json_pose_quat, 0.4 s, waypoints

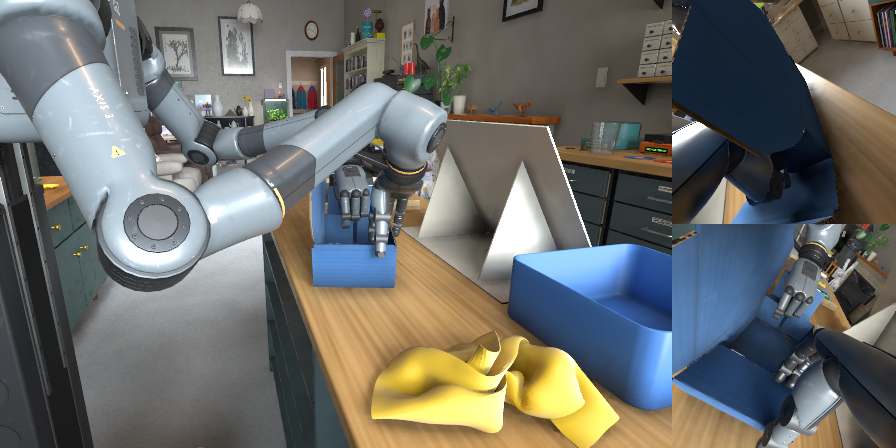R 498 -114 877, -13 4 -99, 34 94 -1, 60, tips 13 -14 121, 25 61 125, 6 63 122, -18 109 122. L 503 81 841, -1 -9 -100, 6 99 -9, 0, tips 16 -44 105, 25 -58 109, 6 -45 63, -14 -43 56. Base. Camera 250 -754 1096, 25 93 -27, 96 -27 -1
{"right": {"position": [0.498, -0.114, 0.877], "rotation": [0.067, -0.171, -0.983, -0.008], "gripper": 0.060, "thumb": [0.013, -0.014, 0.121], "index": [0.025, 0.061, 0.125], "middle": [0.006, 0.063, 0.122], "ring": [-0.018, 0.109, 0.122]}, "left": {"position": [0.503, 0.081, 0.841], "rotation": [0.004, -0.031, -0.998, 0.045], "gripper": 0.000, "thumb": [0.016, -0.044, 0.105], "index": [0.025, -0.058, 0.109], "middle": [0.006, -0.045, 0.063], "ring": [-0.014, -0.043, 0.056]}, "base": [0.000, 0.000, 0.000]}

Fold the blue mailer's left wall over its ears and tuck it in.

{"right": {"position": [0.495, -0.121, 0.855], "rotation": [0.030, -0.171, -0.985, -0.015], "thumb": [0.014, -0.014, 0.121], "index": [0.025, 0.062, 0.125], "middle": [0.006, 0.064, 0.122], "ring": [-0.019, 0.114, 0.118]}, "left": {"position": [0.503, 0.082, 0.838], "rotation": [0.005, -0.032, -0.999, 0.044], "thumb": [0.024, -0.064, 0.090], "index": [0.024, -0.038, 0.095], "ring": [-0.013, -0.043, 0.057]}}
